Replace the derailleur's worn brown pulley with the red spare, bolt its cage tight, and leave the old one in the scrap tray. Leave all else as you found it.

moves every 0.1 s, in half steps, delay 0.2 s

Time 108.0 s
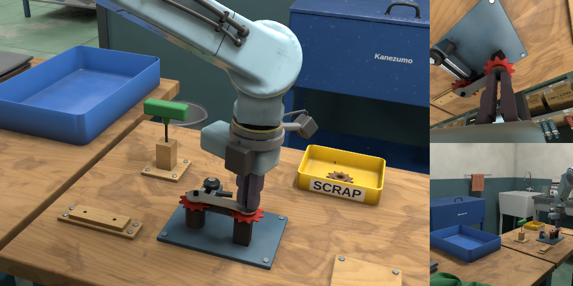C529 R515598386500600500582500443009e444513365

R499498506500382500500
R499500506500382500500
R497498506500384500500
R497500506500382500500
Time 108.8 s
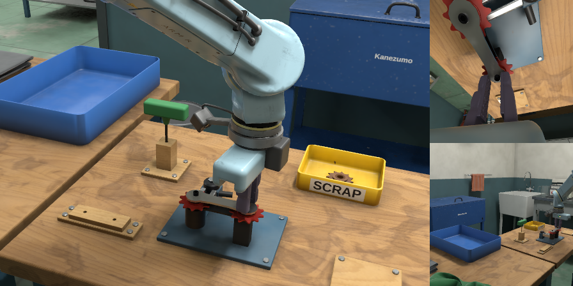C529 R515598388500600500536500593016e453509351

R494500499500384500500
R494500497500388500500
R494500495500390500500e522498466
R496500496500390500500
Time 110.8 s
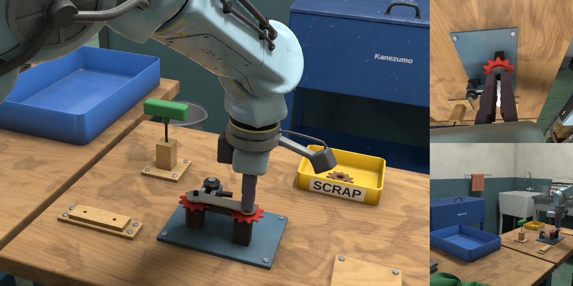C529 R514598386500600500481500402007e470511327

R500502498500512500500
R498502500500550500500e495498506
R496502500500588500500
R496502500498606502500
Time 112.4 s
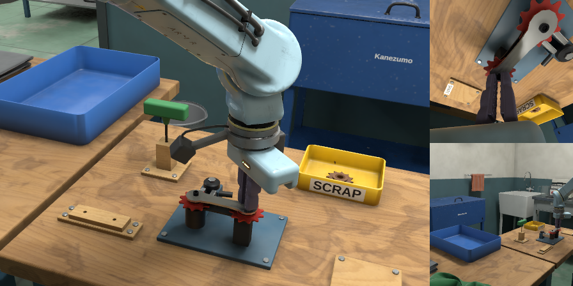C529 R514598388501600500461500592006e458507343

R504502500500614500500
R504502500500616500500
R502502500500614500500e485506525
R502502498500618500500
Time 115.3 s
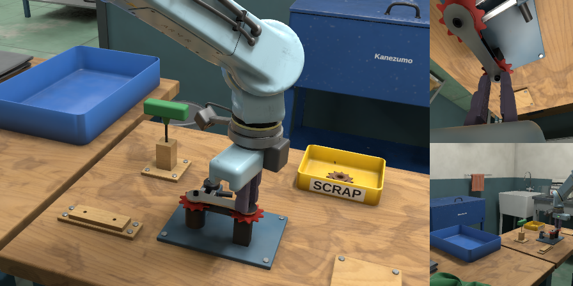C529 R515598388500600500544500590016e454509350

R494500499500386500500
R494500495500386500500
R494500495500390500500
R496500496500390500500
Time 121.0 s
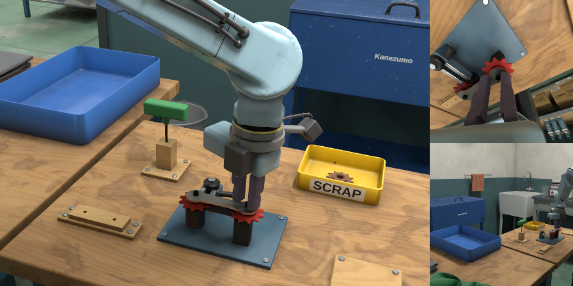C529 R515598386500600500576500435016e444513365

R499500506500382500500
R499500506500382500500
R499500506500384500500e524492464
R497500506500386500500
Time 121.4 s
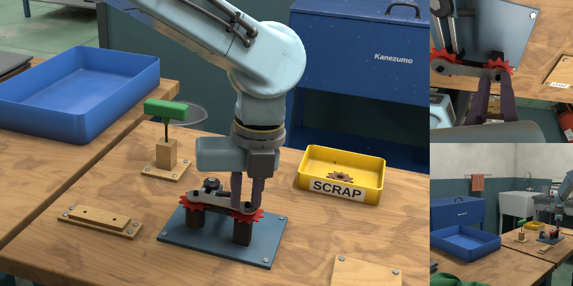C529 R515599387500600500598500519016e449510357

R496500504500384500500
R494500503500382500500
R494500501500386500500
R494500499500382500500
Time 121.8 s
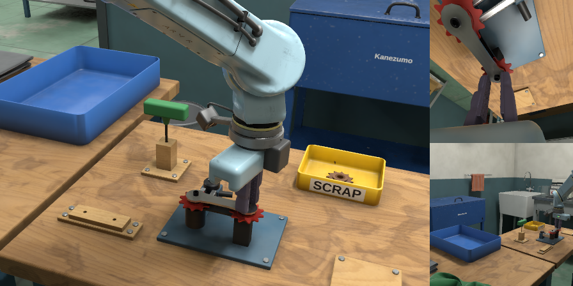C529 R515599388500600500546500589016e454509350

R494500497500386500500
R494500497500386500500
R494500497500388500500
R496500496500390500500
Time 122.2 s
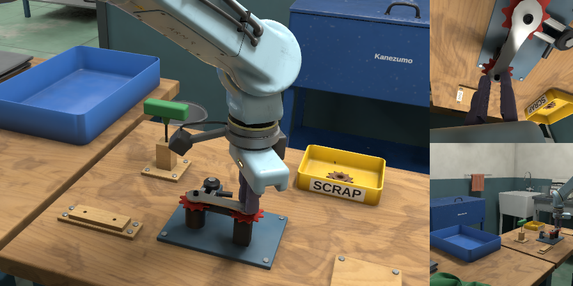C529 R514598388500600500461500592016e457508344

R499500494500388500500
R499502494500390500500e524504466
R499502494500390500500
R501500494500392500500
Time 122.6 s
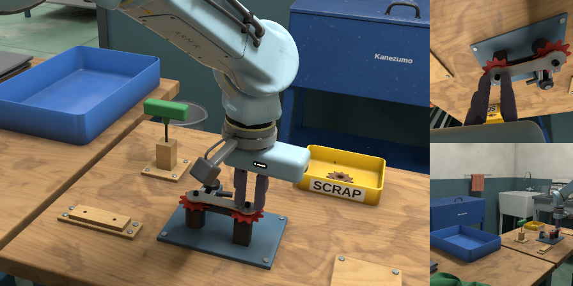C529 R513598388500600500405500532016e461508338

R501500494500392500500
R503500494500392500500
R505500494500392502500
R506500499500396502500
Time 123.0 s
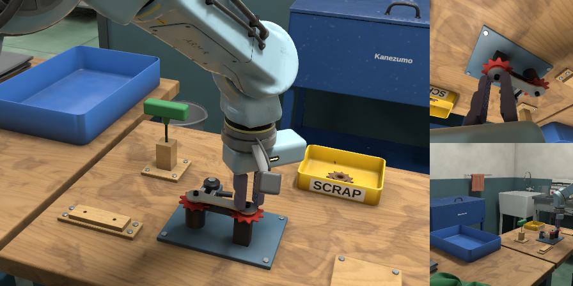C529 R513599386500600500413500451016e466509332

R506500499502404500500
R502500500502442500500
R500500502500482500484
hold
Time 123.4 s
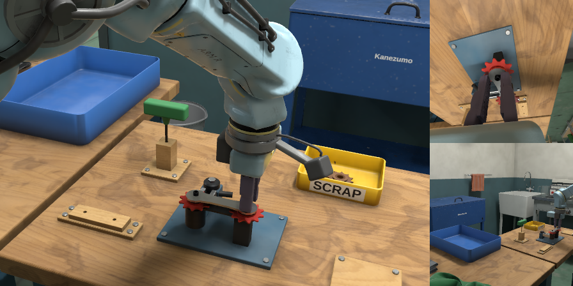C529 R514599386500600500473500404016e470511327

hold
hold
hold
hold
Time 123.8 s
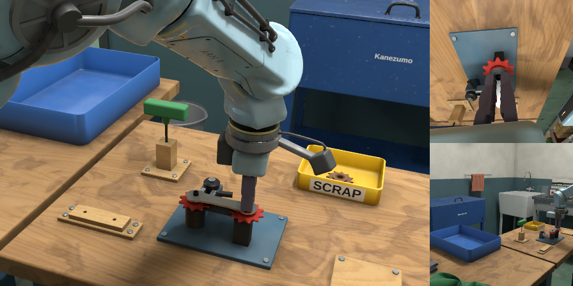C529 R514599386500600500481500402008e471512327

R500500498500512500500
R498500500500550500500
R498500500500588500500
R498500502498604500500e484492518
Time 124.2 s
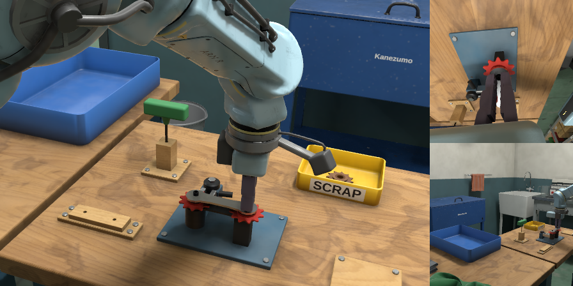C529 R514599386500600500478500402007e471512327

R498500502498610500500
R498500502500606500500
R498500502500604500500
R500500502498606500500
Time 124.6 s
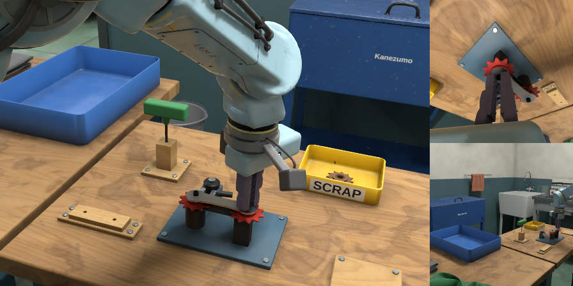C529 R513599387500600500418500443007e467510331

R500500504498610500500
R500500504500610500500
R500500504500610500500
R502500502500610502500
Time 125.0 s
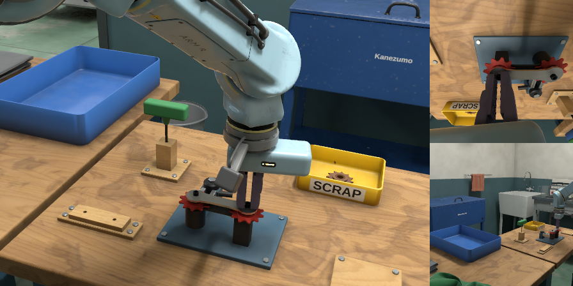C529 R513599387500600500402500522007e462508337

R502500502500612502500
R502500502500612500500
R502500502498612500500
R502500500498610502500e487504525
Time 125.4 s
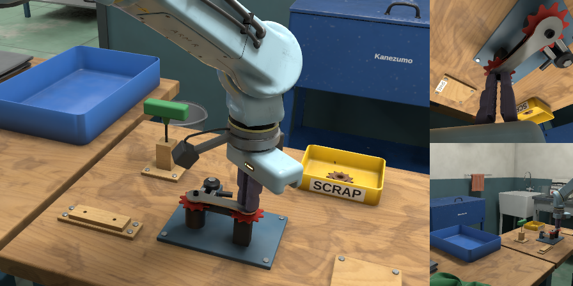C529 R514599388500600500452500588007e458508343

R502500500500614502500
R502500500500616500500
R502500500500614500500
R502500498500616500500
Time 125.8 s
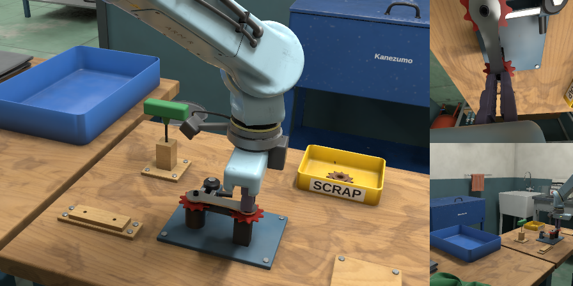C529 R514599388500600500536500593007e454508349

R502500498500616500500
R500500498500618500500
R500500498500618500500
R500500498500616500500e481510528
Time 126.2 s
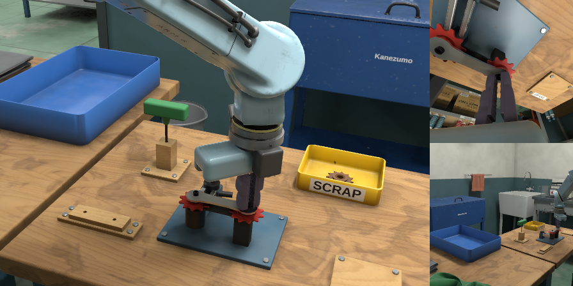C529 R515599387500600499595500532006e450510356

R498500498500618498500
R498500498500606498500
R498500500500560500500
R500500500
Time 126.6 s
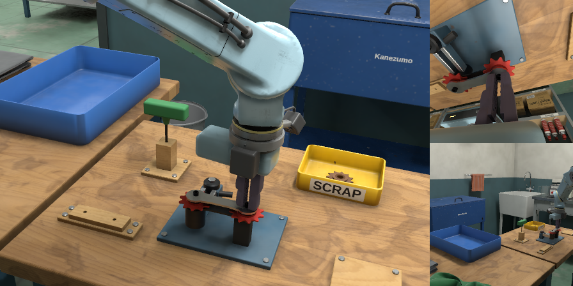C529 R515599387500600500583500444006e445512363

R500500500500502500500
hold
hold
R500500498500500500510
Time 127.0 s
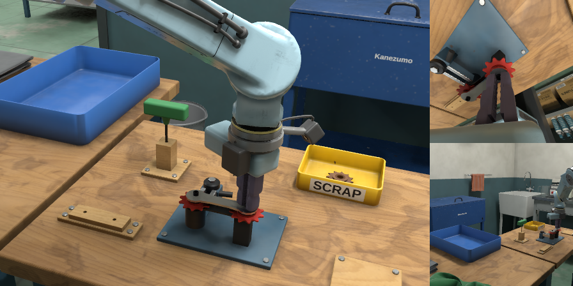C529 R515599386500600500565500424006e443513366

R502500498500492500500
R504500498500450500500
R504500502500406500500
R504500504502386500500
R503500506502384500500
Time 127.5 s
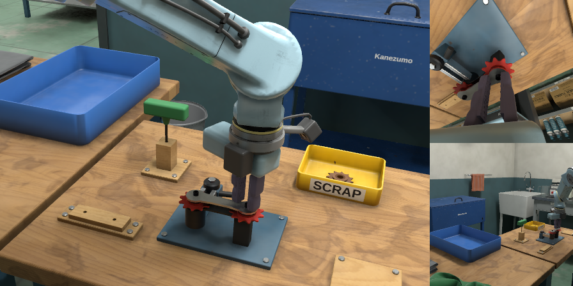C529 R515599386500600499577500436016e444513364

R501500506500384500500
R499500506500382500500
R497500506500382500500
R496500504500384500500
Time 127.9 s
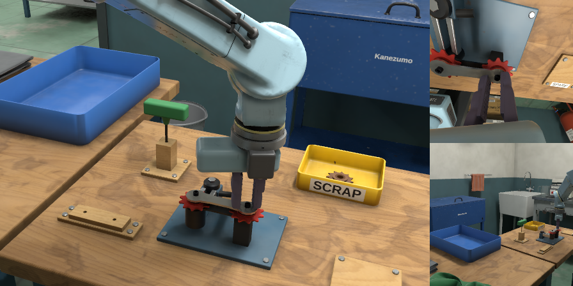C529 R515599387500600500598500518016e449510357

R496500504500382500500e522494464
R496500502500384500500
R494500501500384500500
R492500501500384500500
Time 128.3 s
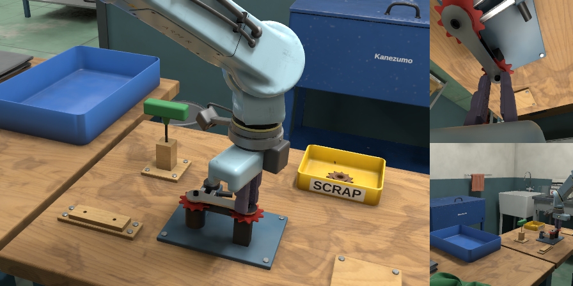C529 R515599388500600500547500588016e454509350

R494500497500384500500
R496500498500388500500
R496500498500392500500
R496500496500388500500
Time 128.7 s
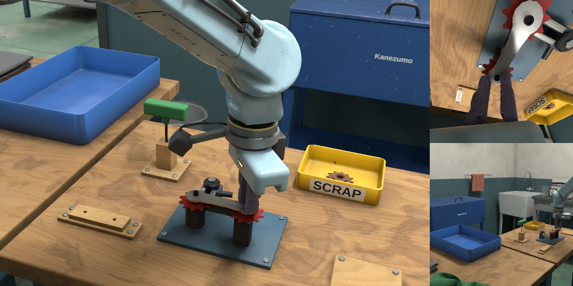C529 R513599388500600500460500592016e458508344

R497500494500390500500
R497500494500390500500
R499500494500388500500e524504466
R501500494502392500500
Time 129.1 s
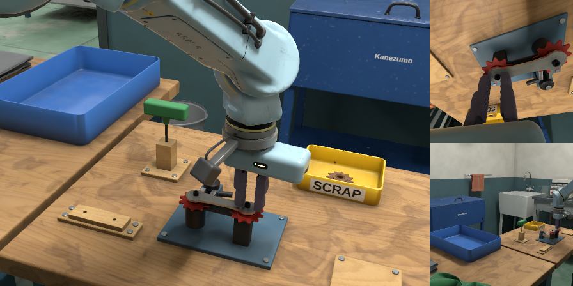C529 R513599388500600500405500532016e461508338

R503502494502396500500
R503502494500394500500
R504500496500392500500
R506500497500392500500
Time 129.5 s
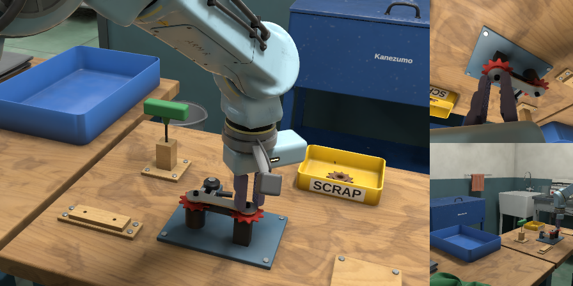C529 R513599386500600500413500451016e466509331

R504500498500404500500
R504500500500444500500
R502500502500482500484
hold
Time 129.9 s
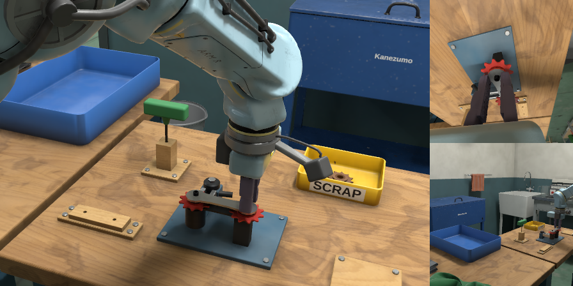C529 R514599386500600500473500404016e470511327

R500500502
hold
hold
hold
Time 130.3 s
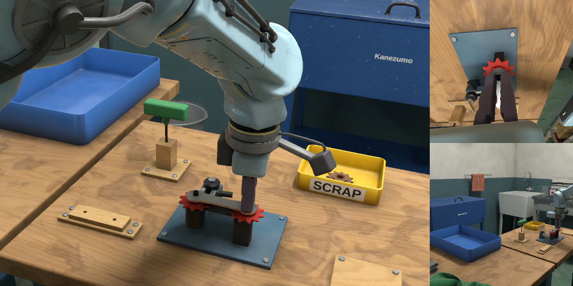C529 R514599386500600500481500402008e471512327

R500500500500510500500
R498500500500548500500
R498500500500588500500
R496500502500604500500
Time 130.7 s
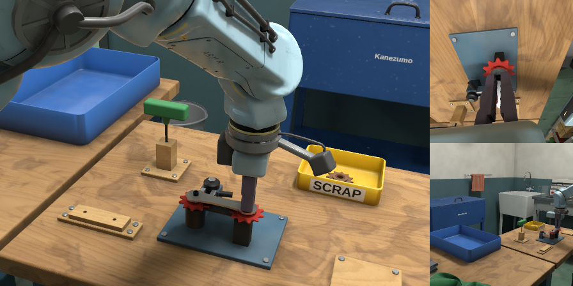C529 R514599386500600500478500403007e471512327

R498500502500606500500e484492518
R498500502498604500500
R498500502498606500500
R498500504500610500500
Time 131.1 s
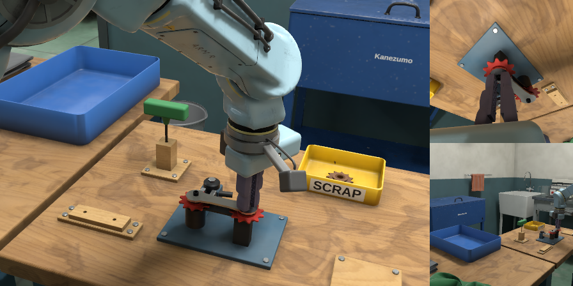C529 R513599387500600500418500443007e467510331

R500498504500610500500
R500498504500612502500
R500498504500612500500
R502498504498612500500
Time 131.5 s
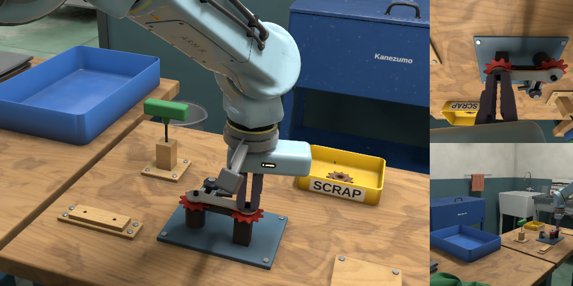C529 R513599387500600500402500521007e463508337

R502498502498612500500
R502498502500610500500
R502498502500612500500e487502523
R504498502500610500500
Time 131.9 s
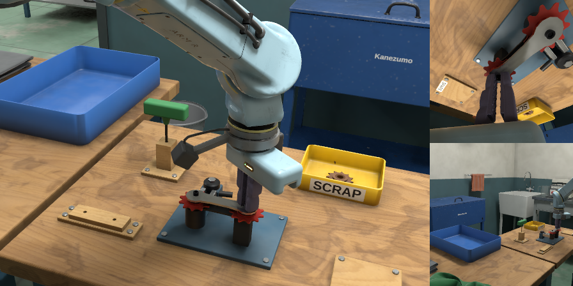C529 R514599388500600500452501588007e458508343

R504498500500612500500
R504498500500616500500
R502498498500616500500
R502498498502618500500
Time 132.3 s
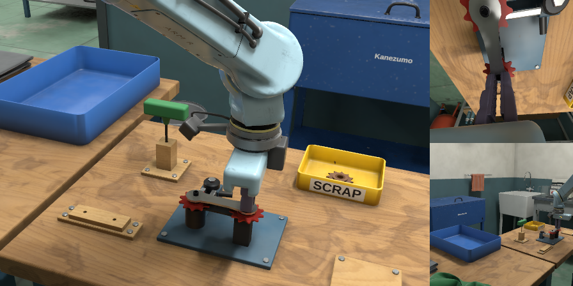C529 R514599388500600499535500594007e454508349

R502498498502616500500
R500498498500616500500
R500498496500616500500
R498498496500616500500
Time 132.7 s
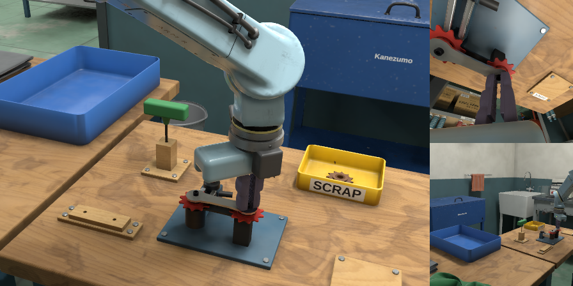C529 R515599387500600500595500531007e450510356

R498498496500614500500
R498498498500604500500e481512526
R498498498500562500500
hold
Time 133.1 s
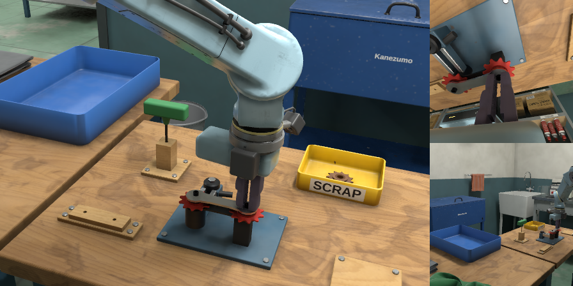C529 R515599387500600500584500445007e445512364

hold
R500498500500500500511
hold
hold
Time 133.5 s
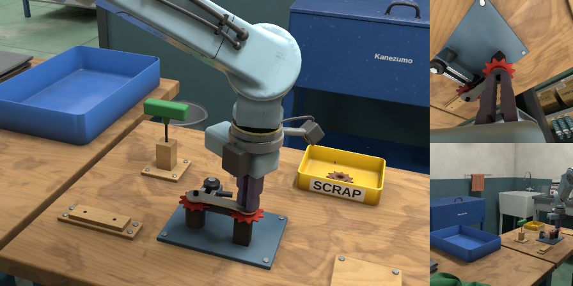C529 R515599386500600500566500425007e444513365

hold
hold
R500500498
R500500496500500500524
R502492496500482500500
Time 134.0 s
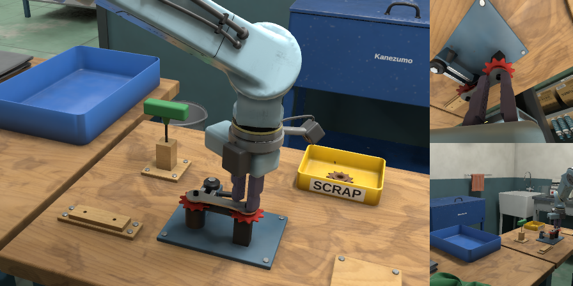C529 R515599386500600500566500425018e444513365

R502478500500454500500
R497468506500426500500
R491466513500402500500
R485470525500390500500
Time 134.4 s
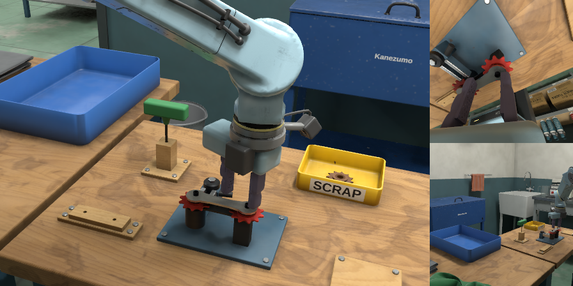C529 R515596386500600500577500436042e444512363

R478478536500388500500
R473484541500390500500
R473486541500390500500
R475484542500388500500
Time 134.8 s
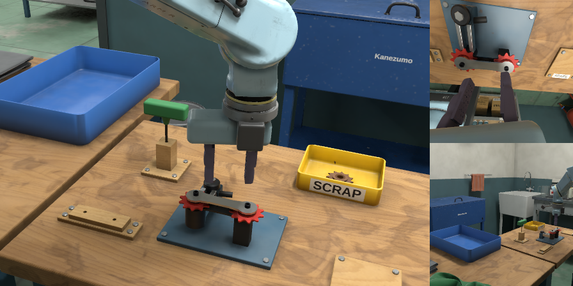C529 R512590391500600500599500511042e445507357

R473484543500388500500
R473484543500388500500
R473486543500388500500
R473486541500388500500
